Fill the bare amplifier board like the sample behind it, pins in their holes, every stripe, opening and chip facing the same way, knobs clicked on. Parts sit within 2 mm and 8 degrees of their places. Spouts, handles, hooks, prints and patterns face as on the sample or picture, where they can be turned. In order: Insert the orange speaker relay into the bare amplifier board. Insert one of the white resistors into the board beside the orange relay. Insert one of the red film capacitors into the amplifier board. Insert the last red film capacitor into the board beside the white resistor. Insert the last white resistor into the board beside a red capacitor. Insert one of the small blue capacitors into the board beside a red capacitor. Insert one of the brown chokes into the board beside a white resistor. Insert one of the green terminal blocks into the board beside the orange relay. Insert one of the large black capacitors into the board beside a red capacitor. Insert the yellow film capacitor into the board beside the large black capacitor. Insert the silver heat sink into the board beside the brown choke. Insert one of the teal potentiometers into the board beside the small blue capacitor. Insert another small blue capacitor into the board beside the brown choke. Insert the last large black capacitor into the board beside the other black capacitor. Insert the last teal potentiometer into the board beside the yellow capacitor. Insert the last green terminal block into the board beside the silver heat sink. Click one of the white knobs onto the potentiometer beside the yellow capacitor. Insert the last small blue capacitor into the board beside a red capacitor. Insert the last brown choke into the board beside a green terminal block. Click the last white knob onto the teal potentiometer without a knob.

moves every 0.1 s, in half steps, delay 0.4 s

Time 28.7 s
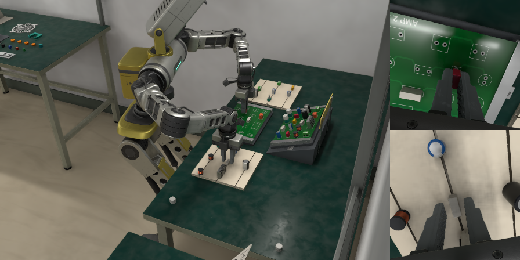C536 R516787585500600500589500453025e472703536 L541784669500600500545500590009e536727741

R500500500500500500475 L500500500500500500510
L500500500500500500508
hold
hold
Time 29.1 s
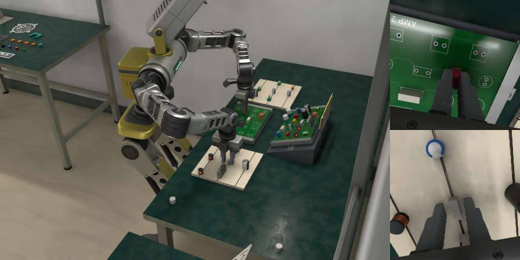C536 R516788585500600500588500453025e472704536 L540785669500600500545500590009e536727741

R500496500 L500496500
R500488500 L500490500
R500470503 L500476500
R500448511 L501460501
R504438534 L511454508
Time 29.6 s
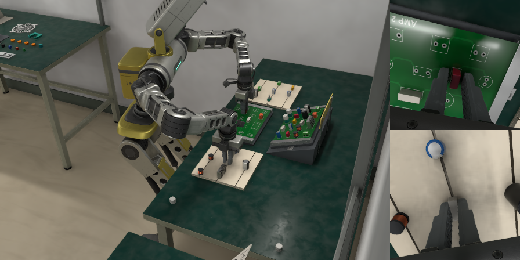C536 R516788585500600500588500453010e472704536 L540785669500600500545500590019e536727741

R507444562e540464527 L530456521
R510460590e567464545 L557468536499500501514
R511480610500498500500e586476563 L585484553
R513494620e594486576 L602496567
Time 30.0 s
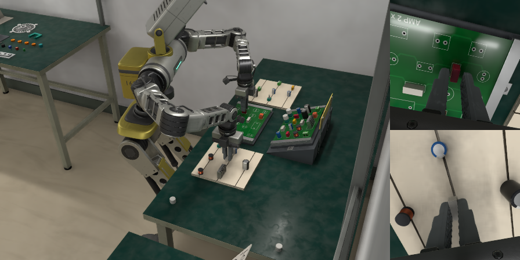C536 R516784585500600500588500453010e471701536 L541781669500600500545500589017e537725741

R513500623501498501500e591492584 L609500571
R511502621e583496593 L612502571501500499500
R513506620 L612504571
R513514620 L610512570
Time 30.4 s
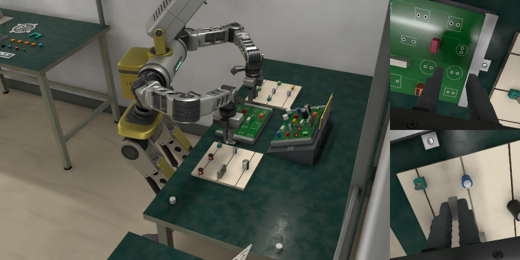C536 R518773604500600499589499454010e484694545 L552773676500600499545501590031e534721747

R512526617501498499500 L606522568
R509536600 L592532560
R507540573 L569534544
R505534544 L543528525
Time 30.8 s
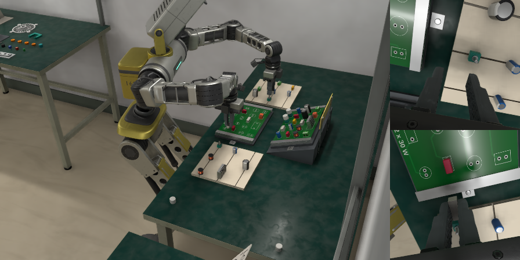C536 R521773630499600499589500454010e503694565 L576773692499600500544501590031e533720750

R505518518 L519516509
hold
hold
R499500499
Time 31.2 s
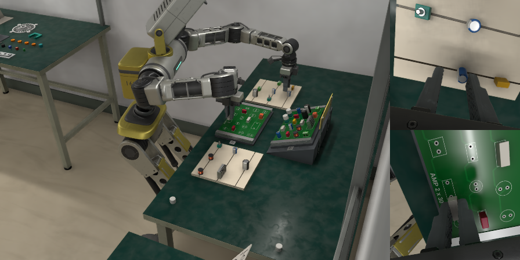C536 R523780652500600499589500455010e512699585 L595779705499600499544501590031e535722745

hold
hold
R500502500 L501506499
R500506500 L501514499
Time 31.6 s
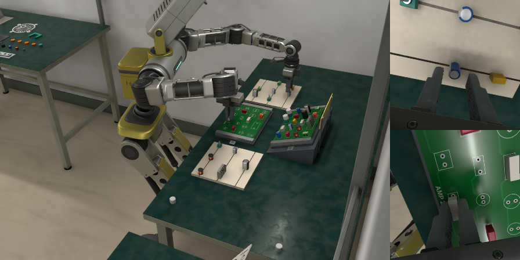C536 R523783654500600500589500455010e513701588 L598781706500600500545500590031e536722743

R499508499 L500526500
R500508500500498500500 L500532500e501506496
R500508500 L500524500
R500508500 L501510499
R500506500 L500504500
